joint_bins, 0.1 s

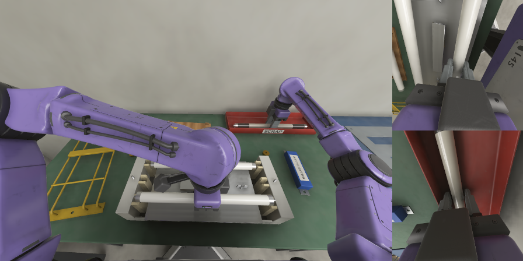R joints 81 44 114 59 -59 -127 -31, 624 -382 16, 0 0 -100, 100 -2 0, 35. L joints 126 18 90 124 -26 -97 41, 248 -22 111, 0 0 -100, -100 2 0, 25. Torso joints 626. Base. Head 0 46. Camera 130 0 489, 70 0 -72, 0 -100 0

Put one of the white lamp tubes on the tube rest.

129 128 128 128 129 126 129 94 129 128 129 127 130 127 128 1 128 128 128 128 128 128
